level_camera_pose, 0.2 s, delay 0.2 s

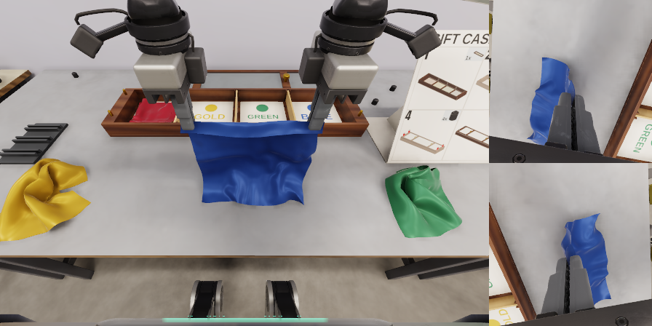R 124 221 265, 0 100 0, 0 0 -100, 2. L -99 220 265, 0 100 0, 0 0 100, 2. Base. Head 0 52. Camera 412, 0 79 61, 100 0 0
R531555316500600500500500400002 L475555316500600500500500600002 B500500500 E500500

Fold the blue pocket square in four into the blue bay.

R531562324500600500500500400001 L475563324500600500500500600002
